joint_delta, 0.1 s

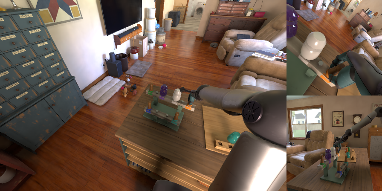R joints -4 28 8 96 -21 17 24, 629 109 173, 5 2 -100, 100 8 5, 18, tips 15 31 123, 24 62 124, 7 65 124, -10 43 56, -22 42 51. Torso joints 625. Base. Camera 15 187 736, 66 30 -69, 41 -91 0

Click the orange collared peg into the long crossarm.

R496508495504497495504485t503528488i498489496m498486494r500500500l500500500 T499 B500500500
